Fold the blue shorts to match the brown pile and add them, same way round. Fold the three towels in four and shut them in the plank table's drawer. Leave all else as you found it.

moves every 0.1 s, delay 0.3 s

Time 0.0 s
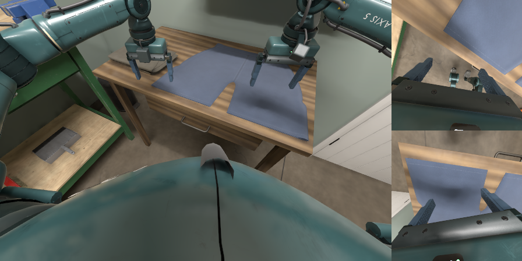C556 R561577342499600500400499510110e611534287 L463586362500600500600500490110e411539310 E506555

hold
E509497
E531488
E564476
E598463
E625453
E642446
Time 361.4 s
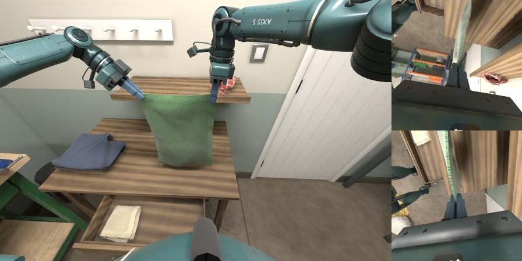C541 R516564361489599501505500600002e564509298 L455563363567574497505500600003e396529294 E503540

hold
hold
hold
hold
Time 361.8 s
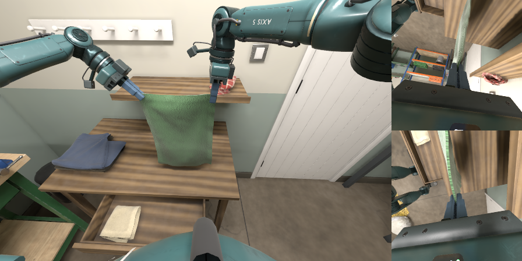C541 R516564361489599501505500600002e564509298 L455563363567574497505500600003e396529294 E503540

hold
hold
hold
hold
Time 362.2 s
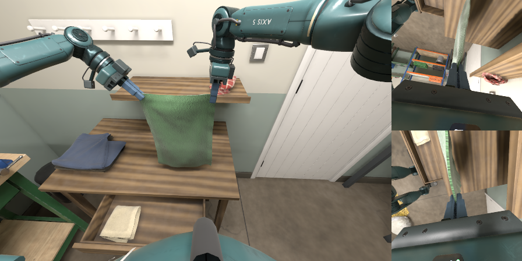C541 R516564361489599501505500600002e564509298 L455563363567574497505499600003e396529294 E503540

hold
hold
hold
hold
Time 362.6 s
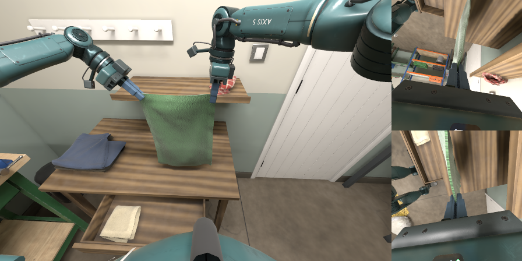C541 R516564361489599501505500600002e564509298 L455563363567574497505499600003e396529294 E503540

hold
hold
hold
hold
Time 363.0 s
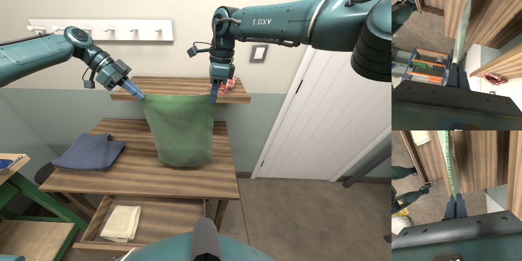C541 R516564361489599501505500600002e564509298 L455563363567574497505499600003e396529294 E503540

hold
hold
hold
hold
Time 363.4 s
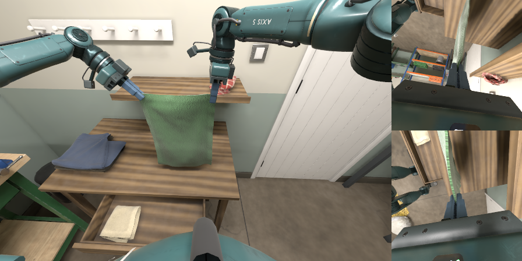C541 R516564361489599501505500600002e564509298 L455563363567574497505499600003e396529294 E503540

hold
hold
hold
R500501495 L499500495
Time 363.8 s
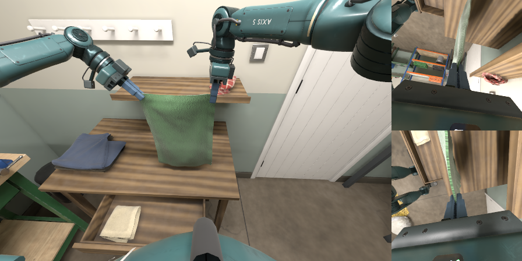C541 R516564361489599501505500600002e564509298 L455563363567574497505499600003e396529294 E503540

R499502489 L499501489
R499501485 L499502486
R499501485e508489493 L499502485500500499500
R500502485500499500500 L498503486
R500503485 L498503485
R499503485 L499503485
